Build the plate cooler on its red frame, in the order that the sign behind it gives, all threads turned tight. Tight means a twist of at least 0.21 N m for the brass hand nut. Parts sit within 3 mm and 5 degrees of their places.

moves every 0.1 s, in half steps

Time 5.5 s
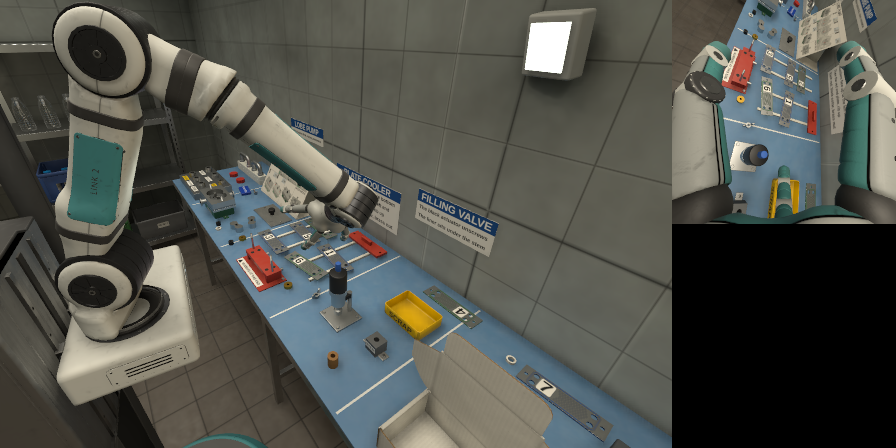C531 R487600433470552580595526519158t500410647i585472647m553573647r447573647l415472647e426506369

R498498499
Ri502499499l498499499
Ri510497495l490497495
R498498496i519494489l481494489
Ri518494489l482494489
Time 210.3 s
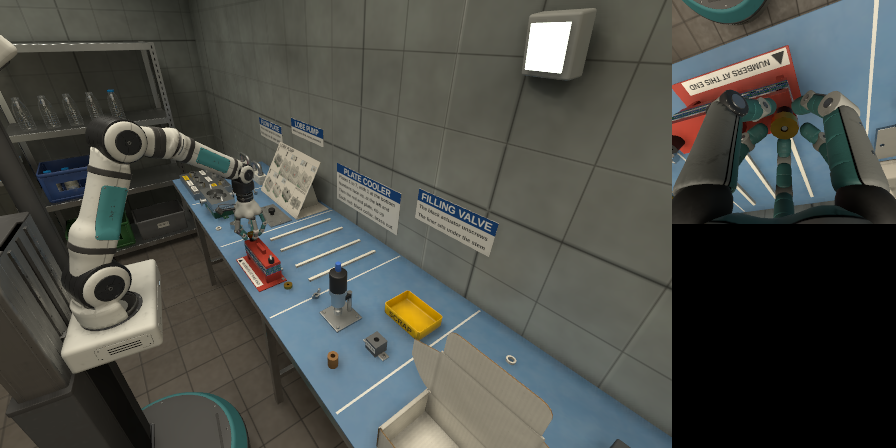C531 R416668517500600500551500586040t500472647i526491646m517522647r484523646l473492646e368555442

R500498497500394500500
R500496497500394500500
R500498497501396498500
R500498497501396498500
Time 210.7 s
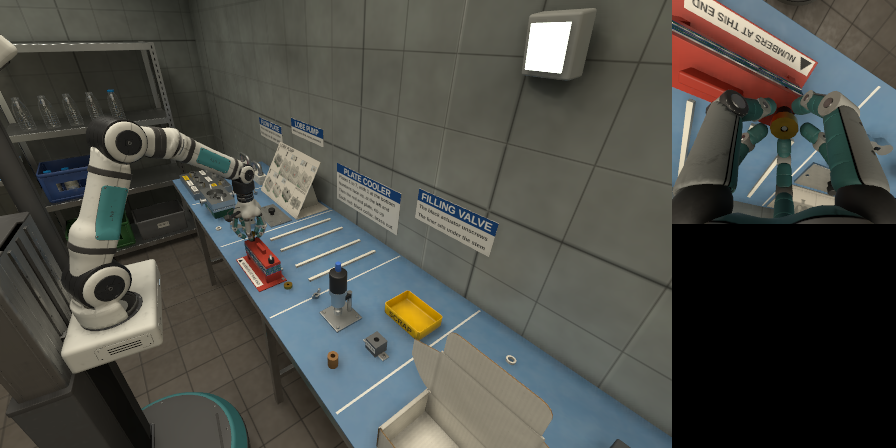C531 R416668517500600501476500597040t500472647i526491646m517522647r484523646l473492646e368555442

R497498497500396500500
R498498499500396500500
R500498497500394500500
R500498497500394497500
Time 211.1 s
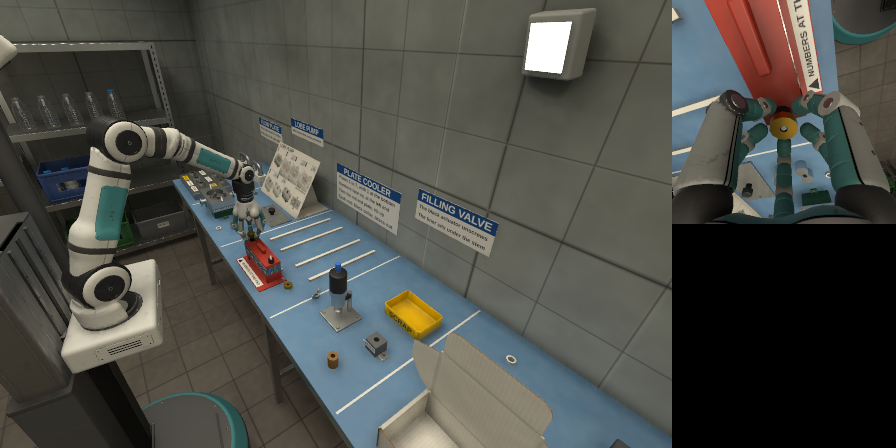C531 R416668517500600500415499552040t500472647i526491646m517522647r484523646l473492646e368555442

R500498497500396497500
R497496497500396500500
R498498496500396500500t500502500i499501500m498498500r500499500l501500500
R500498497500396500500t500505500i496502500m497496500r502496500l504501500
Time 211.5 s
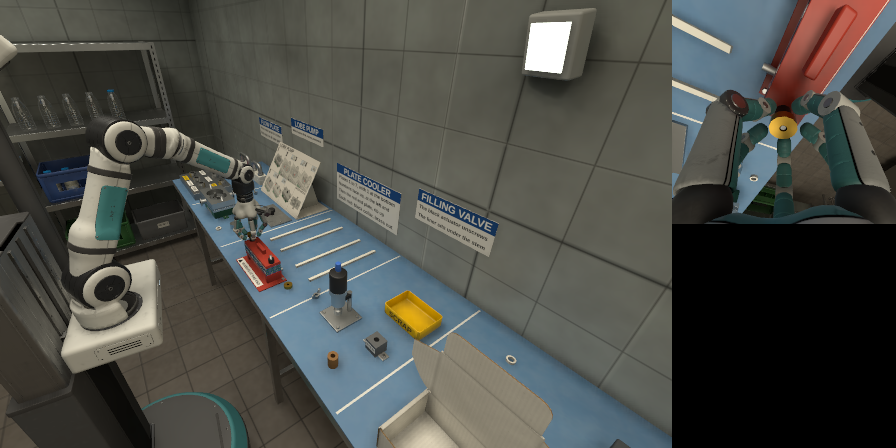C531 R416668517500600500403500477039t500473647i526491646m516522647r484523646l473492646e368555442

R500498497500396500500t500505500m497496500
R500498497500426500500t500505500i495501500m497495500r503496500l504501500
R500498497501468498500i495501500m497497500r503496500l504501500
Rt500501500i498500500m499499499r502498500
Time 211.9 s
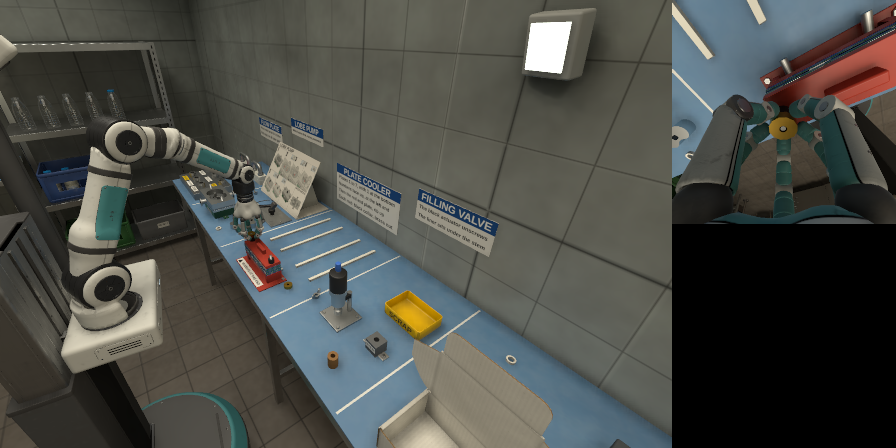C531 R416668517500600500427500431029t500478647i521493647m513518647r486518647l477493646e368555442

R497498497500500500500t500508496i490503495m493491494r506492495l510503495
Rt500514493i483506490m489484489r511486490l517506490
R500498497500502500500t500513493i484505491m490486491r509488491l516505491
R500496497500532500500t500511494i486504492l514505492
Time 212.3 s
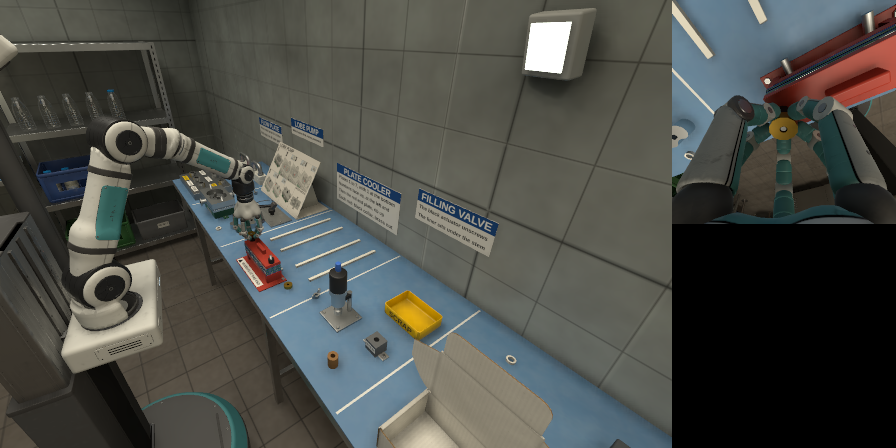C531 R416668517500600500427500431025t500480646i520494646m512516646r488516645l479493646e368555442

R500496497502572501500t500509495i489503494m492490494r506491494l511503494
R500496497502596501500l512503494
R498496496500604500500t500510495i488504493m491489493r507490494l513503493
R498496499500606500500t500512494i485505491m489487491r509487492l516504491
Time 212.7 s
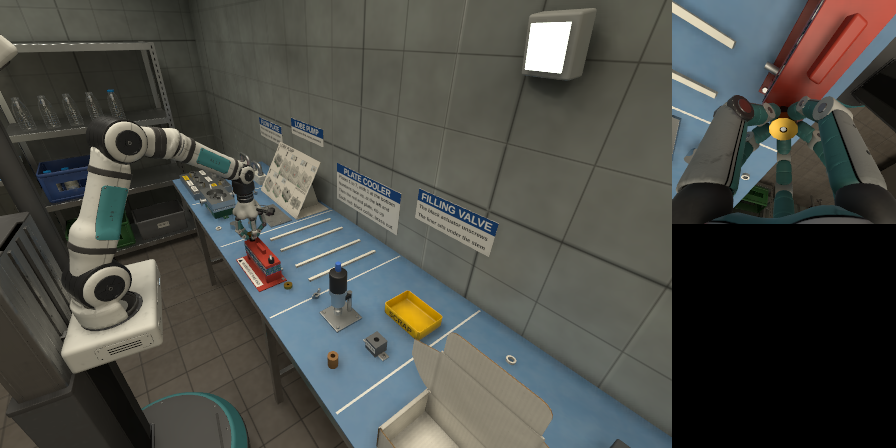C531 R416669517500600500401500488025t500480646i519494645m512516646r488517645l479493646e368555442

R500496497500606500500t500514493i483505490m488484489r511485490l519505490
R500496497500604500500t500514492i482505489m487484488r511485489l519505489
R500496497500604500500
R500496497502604501500
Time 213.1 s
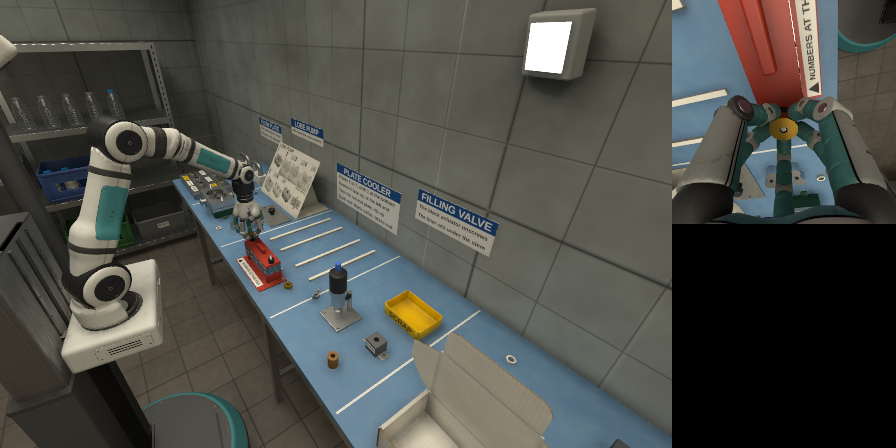C531 R416669517500600500421500561024t500480646i519494645m512516646r488517645l479494645e368555443

R500496497502606501500
R500496497500606500500t500514492i481505489m487483488r511484489l520505488
R500496497500604500500
R500496497500604500500
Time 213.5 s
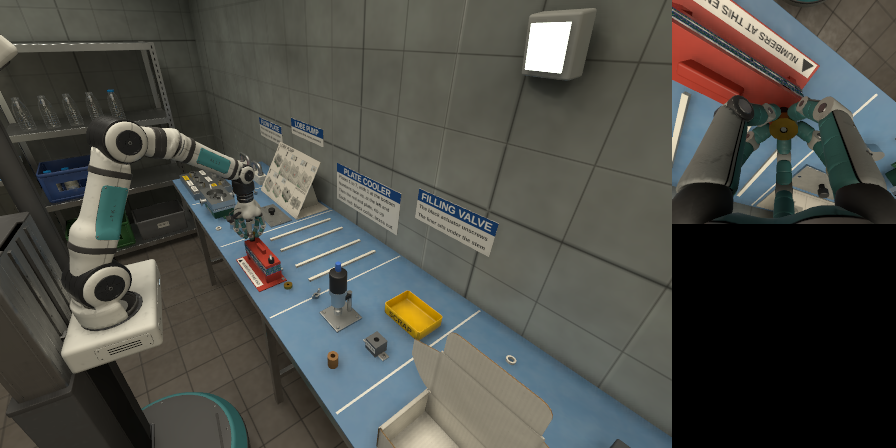C531 R416669517500600500486500599024t500480646i519494645m512516646r488517645l479494645e368555443

R500496497500604500500
R500496497500604500500
R498496496500606500500
R498496496502606501500
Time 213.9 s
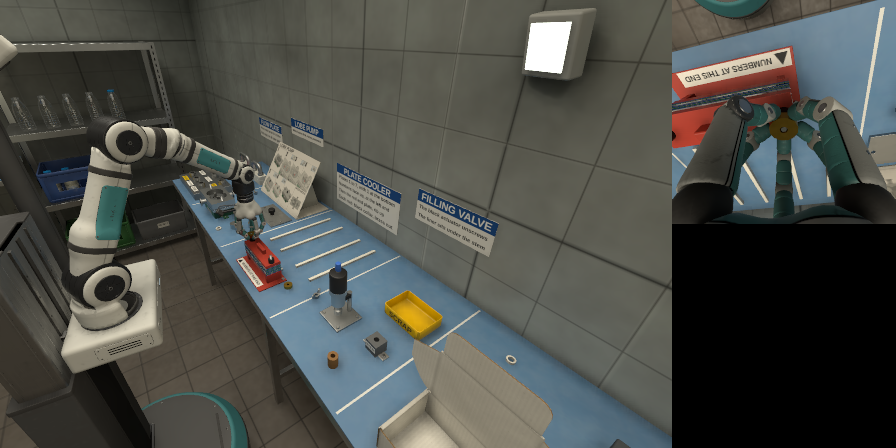C531 R416669517500600500560500580024t500480646i519494645m512516646r488517645l480494645e368555443

R498496496502604501500
R498496496500604500500
R498496496500606500500
R498496496500606500500
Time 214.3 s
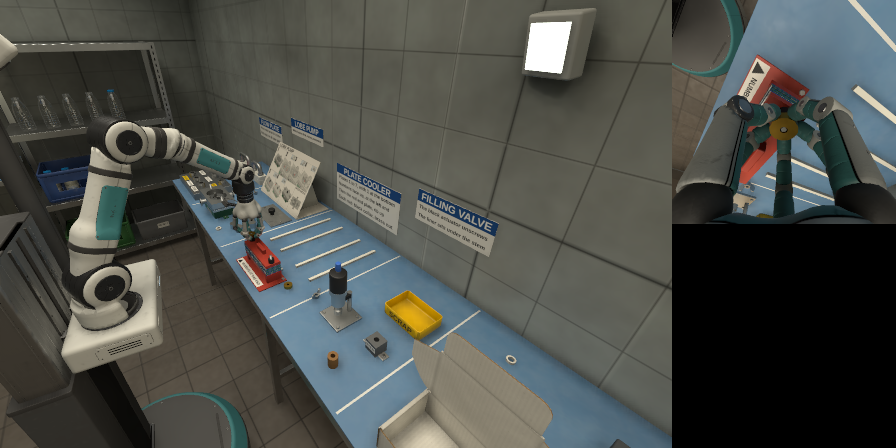C531 R416669517500600500599500515024t500480646i519494645m512516646r488517645l480494645e368555442

R498496496500604500500
R498496496500604500500
R498496496500604500500
R498496496500604500500m486484487
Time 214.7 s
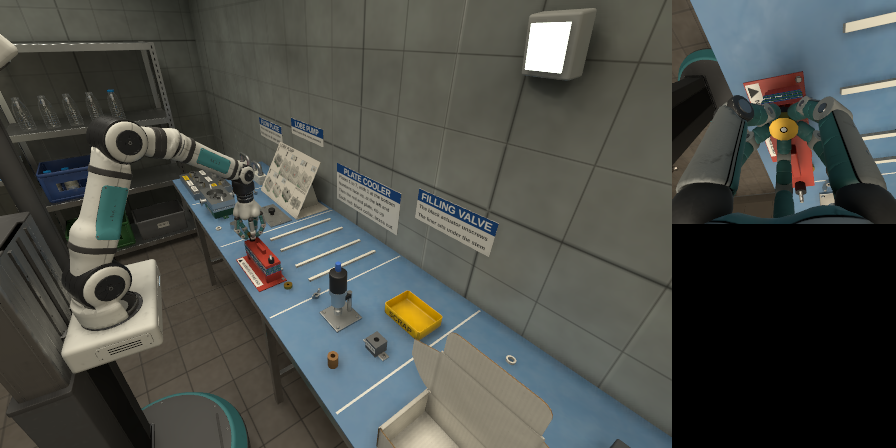C531 R416669517500600500581500442024t500480646i519494645m512516646r488516645l480494645e368555443

R498496496502606501500
R498496496502606501500
R498496496500604500500t500511494i486503492m490488492r508488493l515504492
R498496496500604500500t500503498i496501498m497497498r503497498l505501498
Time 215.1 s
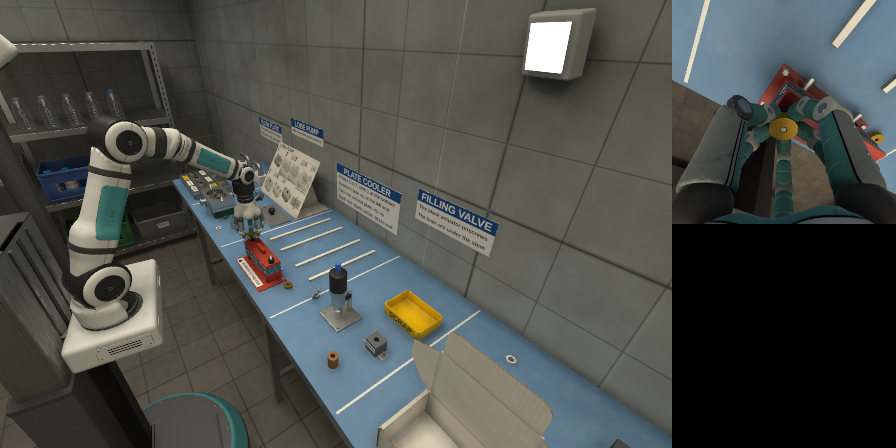C531 R416669517500600501526501403024t500480646i519494645m512515645r488516645l480493645e368555442

R498496496500602500500t500500499i501500500m500501500r500501500l499500500
R498496496500570500500t500499500m500501500
R498496499500528500500m500501500r499501500
R498496499500506500500i501500500m500501500l500500499
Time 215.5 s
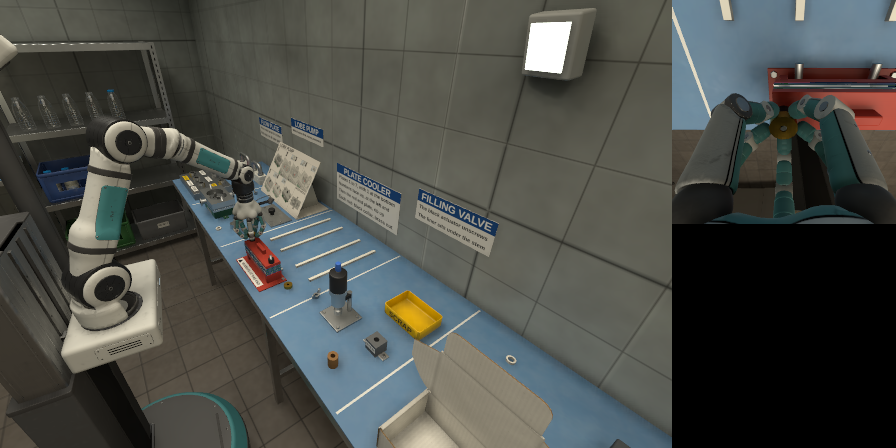C531 R416669517500600500467500406028t500477646i521493646m514517646r487518645l478493646e368555442

Rt500498500i503499500m501503500r498503500l497499500
Rt500494500i506498500m503506500r496505500l494498500
R500498497500490500500t500493500m504506500r496505501l494498501
R500498497500452500500t500495500m503504500l496498501
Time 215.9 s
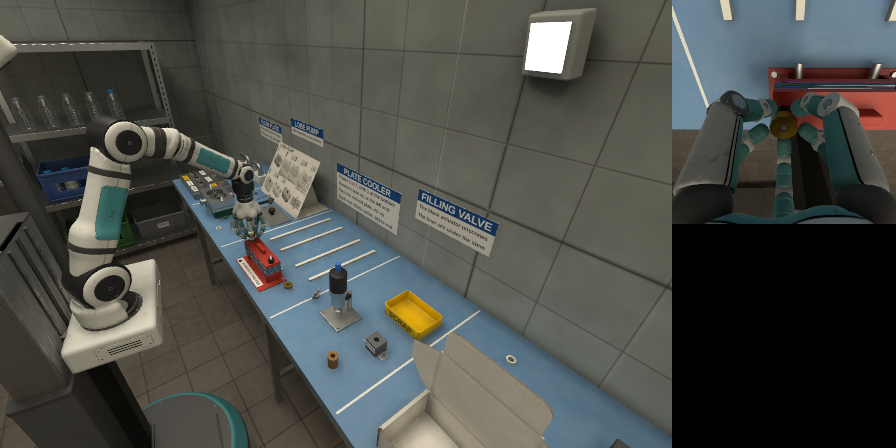C531 R416668517500600500469500405038t500472646i526492646m516522646r484522646l473492646e368555442

R500498497500414500500i502499501l499499501
R500498497500398500500
R500498497500396500500
R500498497500396500500
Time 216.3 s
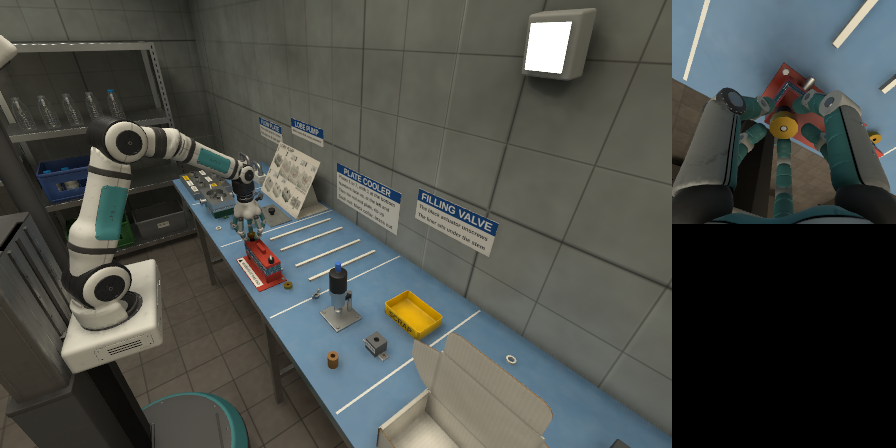C531 R416669517500600500537500407043t500470646i528491647m518523646r483523646l472491647e368555443

R498498496500396500500
R498498496500396500500
R498498499500394500500
R498498499500394500500t500501500i499500500r500499500l501501500
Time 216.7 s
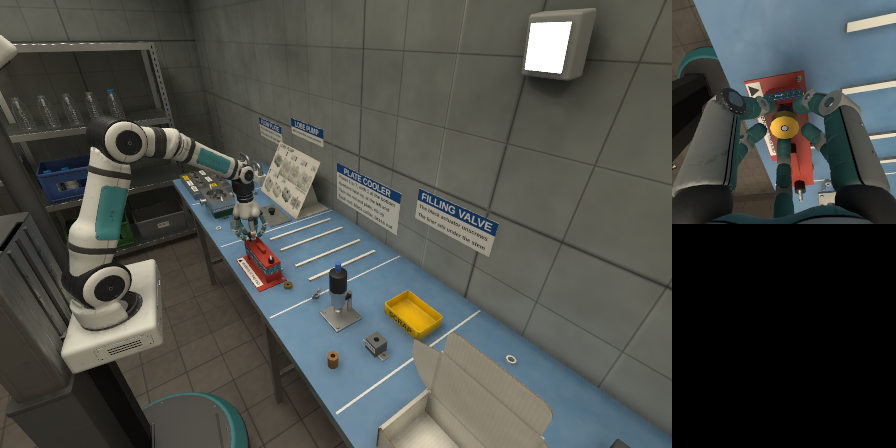C531 R416669517500600500592500460043t500470646i528491647m518523646r483523646l472491647e368555443

R500498497500396500500i497501499m499499500r501498500l503501499
R500498497500396500500t500506498i491503496m495493497r505493497l509503496
R500498497500396500500t500501500i498501500m499500500r501500500l501500500
R500498497500396500500t500504499i494502498m496495498r504495498l506502498
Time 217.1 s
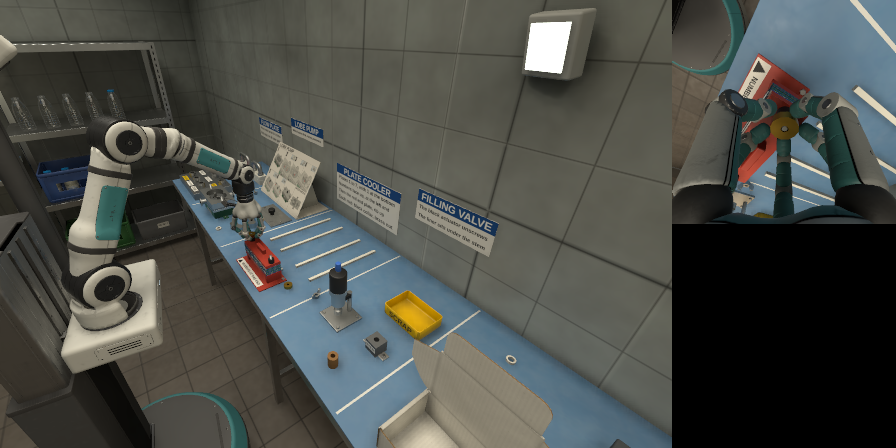C531 R416669517500600500594500535034t500474645i522493645m515520645r486519645l477493644e368555443

R500498497500394500500t500498501i504499502m502503502r498503502l496499502
R498496499500394500500
R498496499500396500500i505498502
R498498496500396500500i502499501l498499501
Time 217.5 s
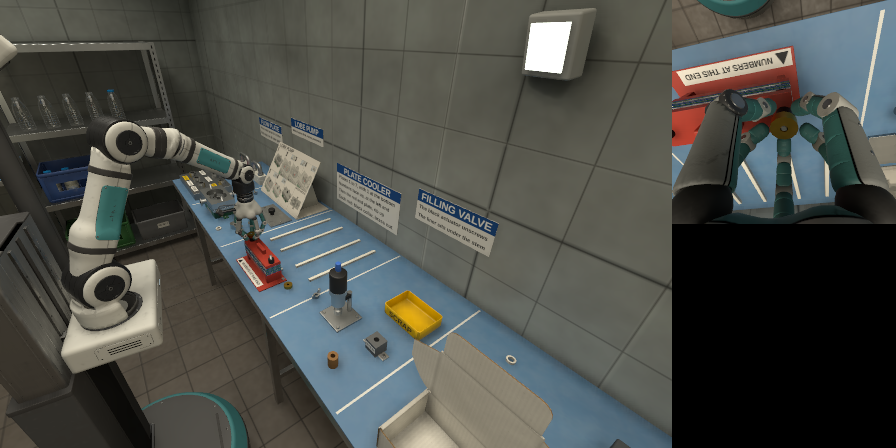C531 R416668517500600500550500587038t500473646i525492646m516522646r485521646l475492646e368555443

R498498496501396498500r499501500
R500498497501396498500
R500498497500394500500
R500498497500394500500
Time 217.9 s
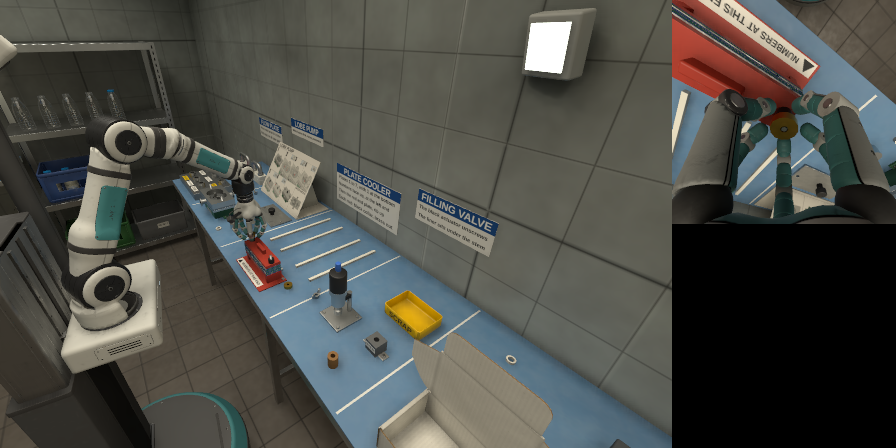C531 R416669517500600501466500594040t500472646i527491647m517523647r484522647l474491647e368555442

R498498499500396500500
R498498499498396499500
R500498497500396497500
R500498497501396498500
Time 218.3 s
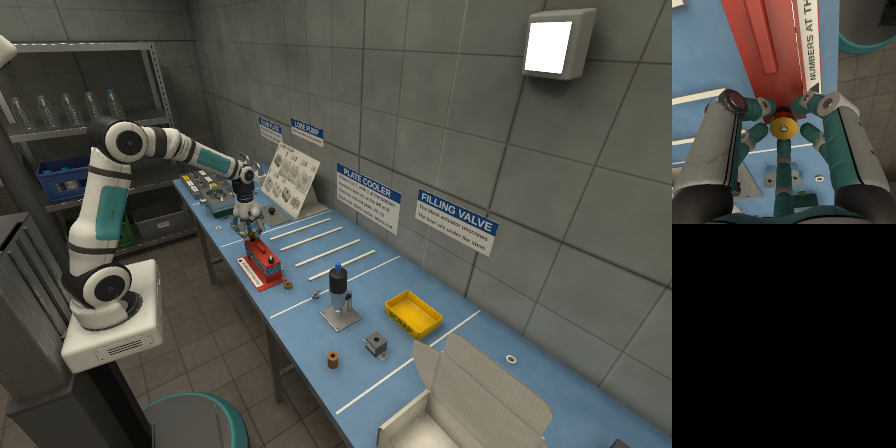C531 R416669517500600500414500551040t500472646i526491647m517523647r484523647l474491647e368555443

R498498496500394500500
R498498496500394500500
R500498497500396500500t500503501i496501500m498497500r502497500l503501500
R500496497500396500500t500504501i495502500m497496500r503496500l505502500
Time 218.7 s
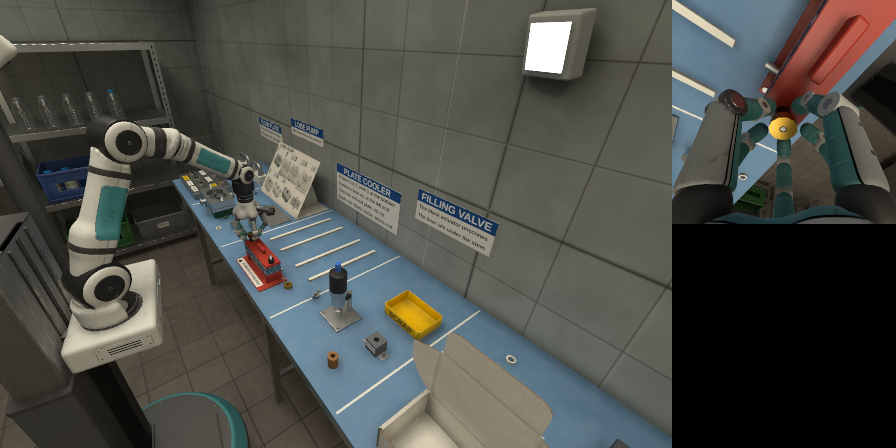C531 R416669517500600500406500467039t500473646i526491647m516522647r484522647l474491647e368555442

R498498499500408500500t500505500i494502500m497496500r503496500
R498498499501446498500t500506500i495502500m497496500r503496500l505502500
Rt500503499i496501499m498497499r502497499l503501499
Rt500508496i488504493m493491494r507491494l511503494
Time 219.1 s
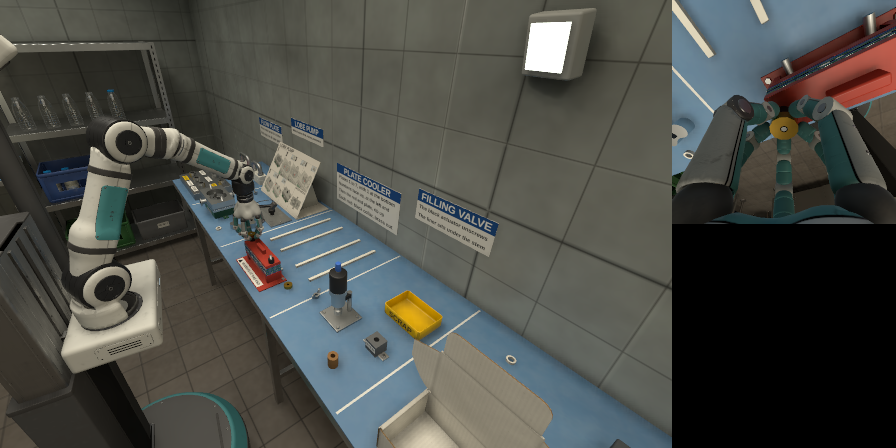C531 R416669517500600501428501430029t500478647i522493648m513518647r486519647l479493647e368555442

Rt500511494i484505490m491488492r510487491l515505491
R498496496500514500500i485505491m492489493r509488492l513504492
R498496496500552500500t500511494i484506491m491488492r510487491l515505492
R498496496500588500500t500513493i481507489m490486490r512484489l518505490
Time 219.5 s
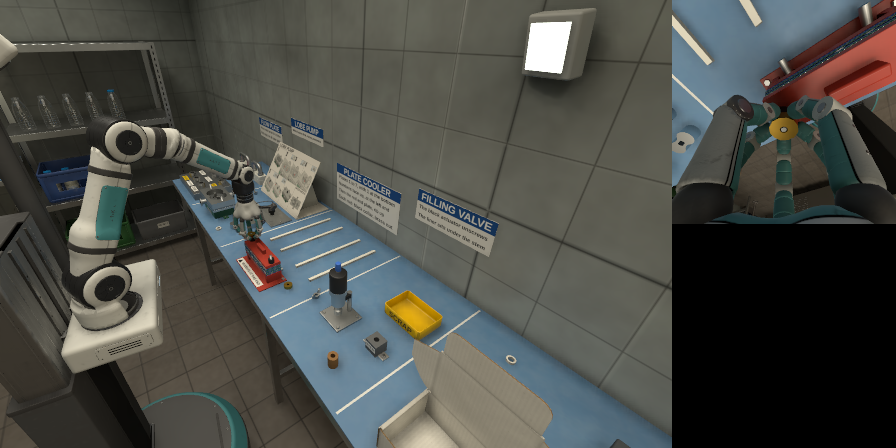C531 R416669517500600500422501437026t500479646i520493646m512516645r487517646l480494645e368555442

R498496496502602501500t500514492i480508487m488485489r513483488l519505489
R498496496502604501500t500517490i475510484m486481486r515479485l524506485
R500494497500606500500t500518490i475510483r515479484
R500494497499606502500t500518489m485481485r516479483l525506484
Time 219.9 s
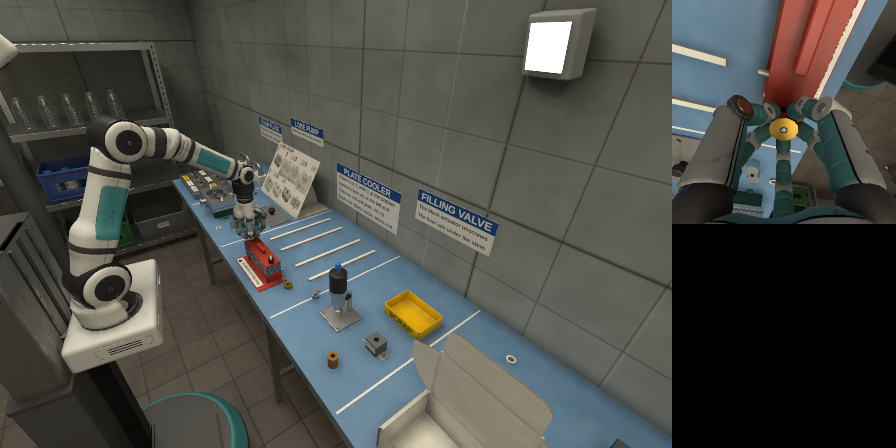C531 R416669517500600501401500516024t500480645i519493646m512516645r487516645l481495645e368555442

R498494496502606501500
R498494496500604500500
R498494496500604500500
R500494497500606500500i475511482m484480484r517478482l526505483
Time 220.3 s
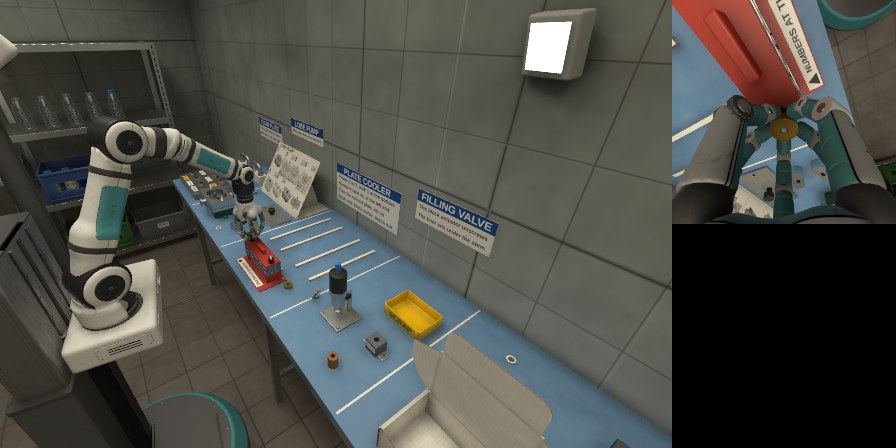C531 R416669517500600500441500581024t500480645i519493646m512516645r488517645l481495645e368555442

R498494496502606501500
R498494496502606501500
R500494497500606500500
R500494497500606500500i474512482r516477482l526503483
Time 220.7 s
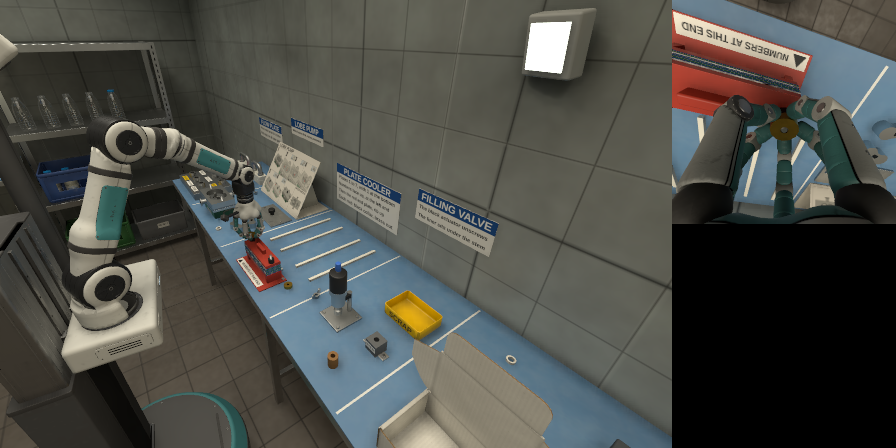C531 R416669517500600500515500599024t500481645i519492646m513516645r488517645l481496645e368555442

R498494496502606501500t500518489m482480483
R498494496502606501500i474514481
R500494497500606500500m482481483
R500494497500606500500
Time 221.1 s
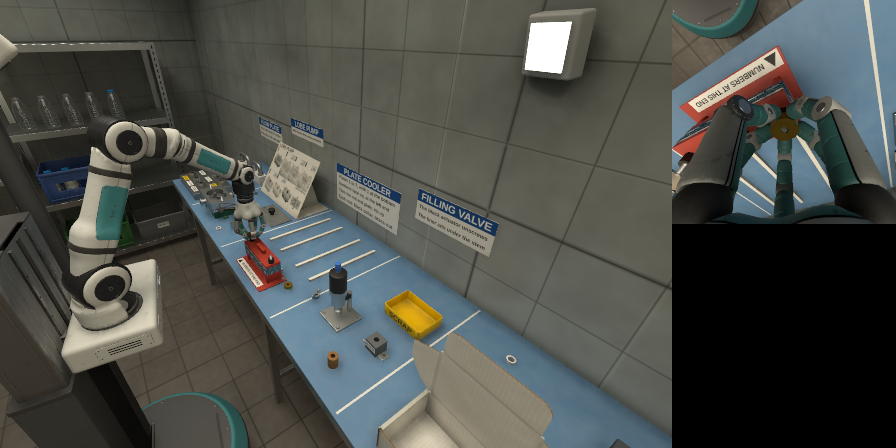C531 R416669517500600500580500560024t500481645i519492646m513515645r489517645l481496645e368555443

R500494497500606500500r515476482l526501483
R500494497502606501500
R500494497502600501500i475515481m481481483r514476482
R500494497500582500500
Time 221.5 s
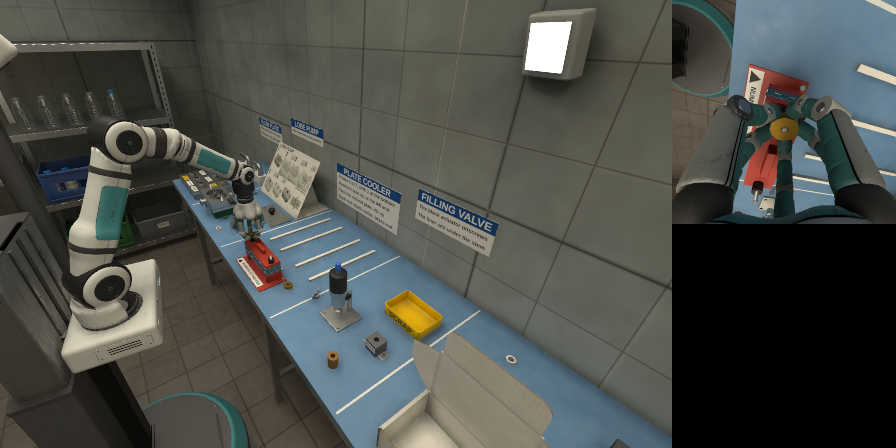C531 R416669517500600501599500488024t500480645i519492646m513515645r489517645l481496645e368555443

R500494497500564500500i475517481m480482483l527500483
R500494497500556500500
R500494497500550500500i476518481m478484483r512475482l528496483
R500494497500530500500i475514481m476486484r509475483l528493484
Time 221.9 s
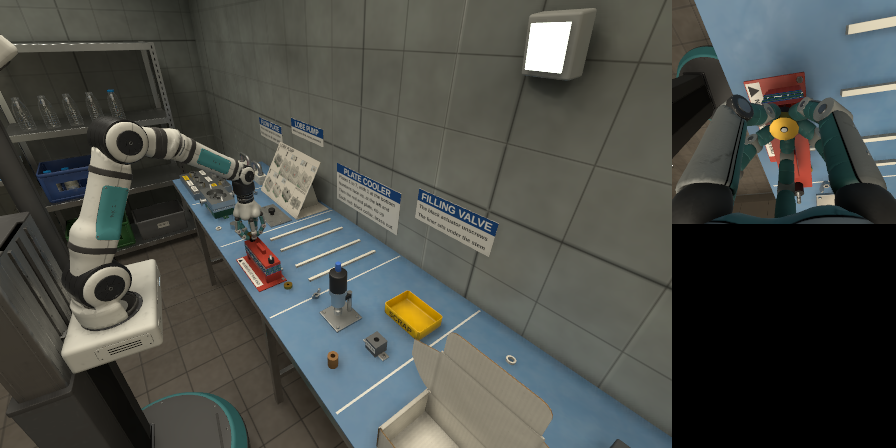C531 R416669517500600500586500449024t500480645i520495646m516512644r493518645l480499645e368555443

Ri474513481m474488484l529490483
Rt500520488m473489484r507474483l530489483
Rm472490484r507473483l530488483
Rl531487482
hold
R497492497t501520488m471491484r507473483l531485482
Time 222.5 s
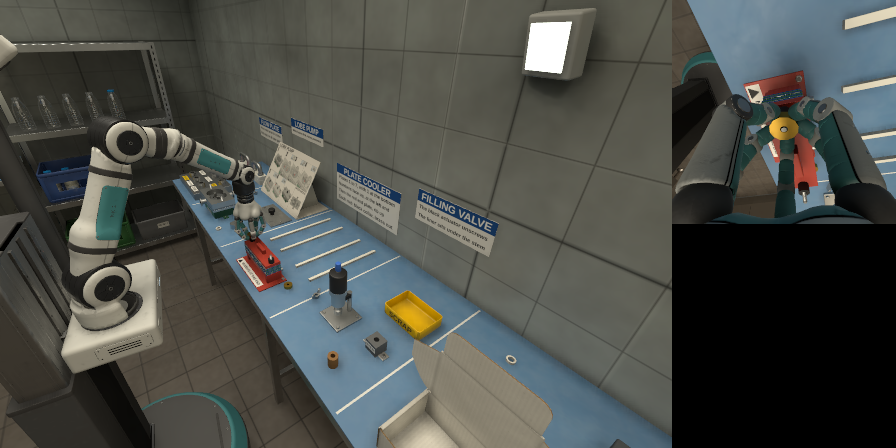C531 R416669517500600500585500447024t500479645i520495646m516512644r492517645l480499645e368555443

R497490497
Rt501521488m470492483r506473483l532484481
hold
R498492493t500519489i480509487m474488484r509472481l516523486
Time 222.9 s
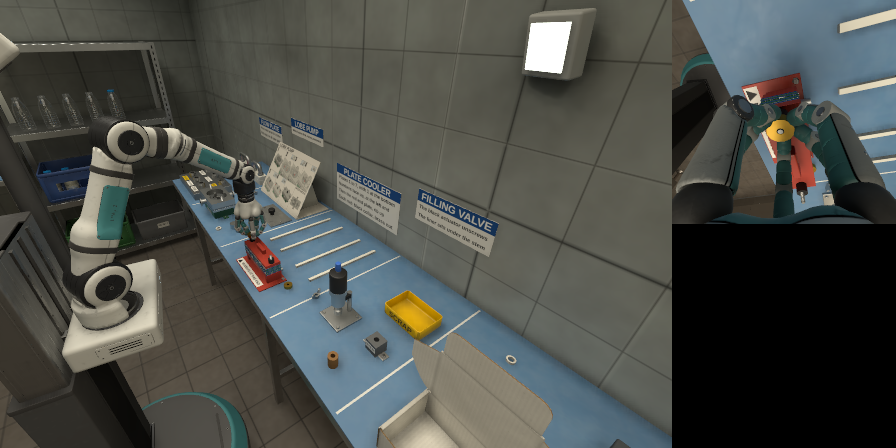C531 R417669518500600501584500446024t500481645i515498643m510515644r487518646l491480641e368555443

Rt500517490i479504485m487481485r517477482l514523487
Rt500508496i490502494m494490494r509488493l508508495
Rt500499500i501500500m499500500r500499500l500498500
Rt500498500m499501500r499499500
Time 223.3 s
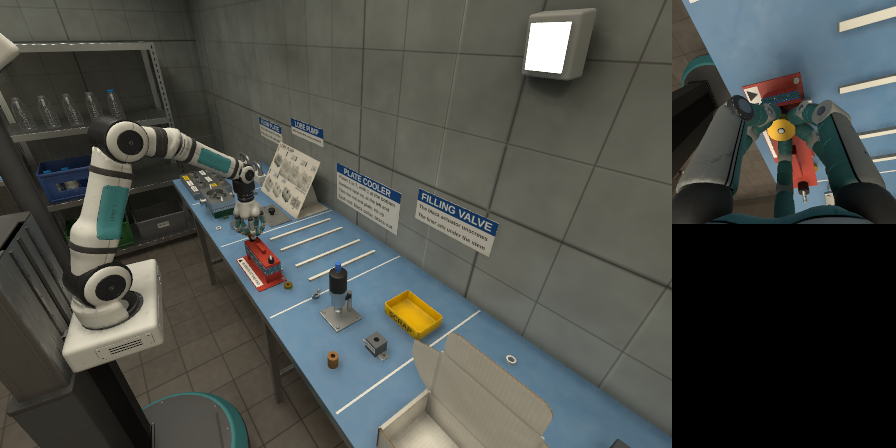C531 R417668518500600501583500445026t500480646i517497645m512515645r487520647l490480642e368555443

Rt500499500m499501500l499499500
Rt500500499i499500499m498501499r499500500
Rt500500499i498500498m497501498r498501499l499500499
Rt500496500i502499498m499504498r496504500l494500500
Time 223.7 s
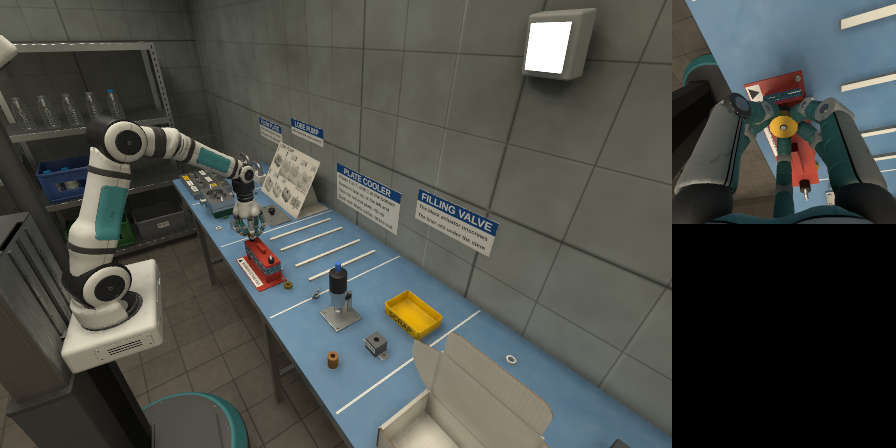C531 R416668517500600501583500445031t500477646i521496645m514518646r486520646l487479642e368555442

R497500495500500500500t500495500i506496499m501506499l490503502
R498500496t500495500i507495500m503507500l489508503
Rt500496500i507494501m504504501r499502500l490509503
Rt500498501i504497502m503502502l493507502
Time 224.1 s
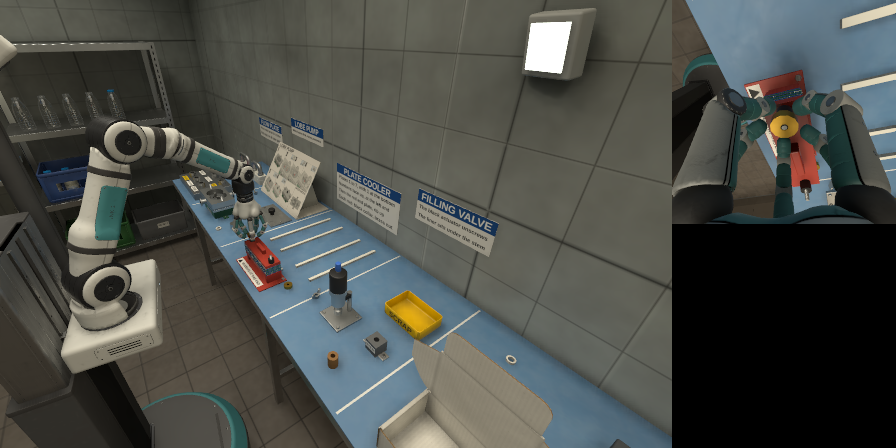C531 R416668517500600501583500445042t500471646i528491645m516524645r483523647l476487645e368555442

Ri501499502l496505502
hold
Rl499502500
Rl499501500
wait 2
R498500496
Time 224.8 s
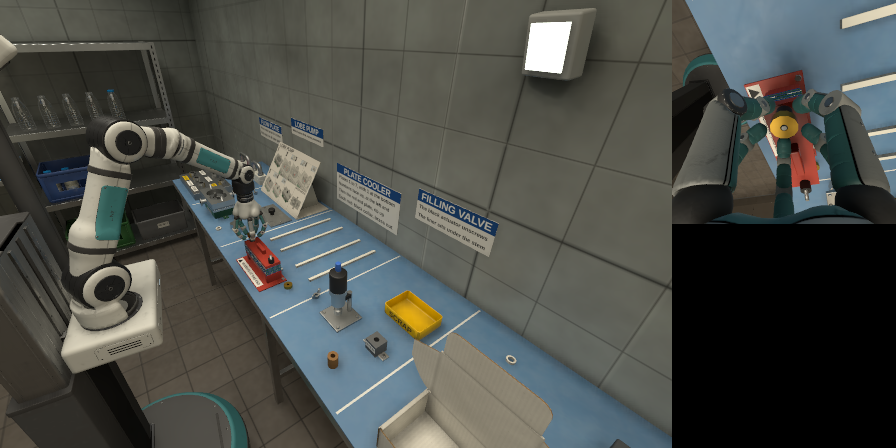C531 R416668517500600500583500445043t500471647i528491647m517524647r483524646l472491647e368555442

hold
hold
R500498497500494500500
R500498497500458500500
